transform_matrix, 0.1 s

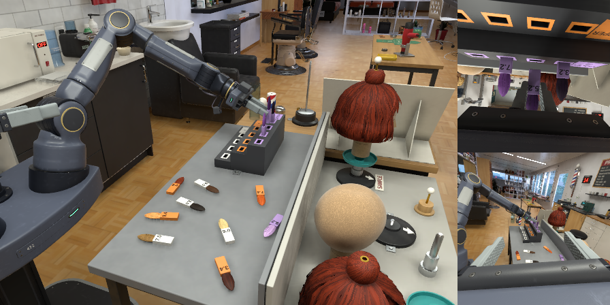R 342 -87 358, 29 95 -7, 93 -27 24, 110. L 571 535 155, 90 0 -44, 0 100 0, 21. Base. Camera 836 -460 559, -32 82 -48, 93 36 -2
right matrix: -0.211 0.932 0.295 0.342 0.137 -0.270 0.953 -0.087 0.968 0.242 -0.071 0.358; gripper: 0.110
left matrix: -0.438 0.002 0.899 0.571 -0.001 1.000 -0.003 0.535 -0.899 -0.002 -0.438 0.155; gripper: 0.021
base: 0.000 0.000 0.000

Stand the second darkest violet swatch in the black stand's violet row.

right matrix: -0.212 0.932 0.295 0.342 0.137 -0.271 0.953 -0.087 0.968 0.242 -0.070 0.358
left matrix: -0.438 0.003 0.899 0.572 -0.001 1.000 -0.004 0.534 -0.899 -0.003 -0.438 0.140; gripper: 0.001
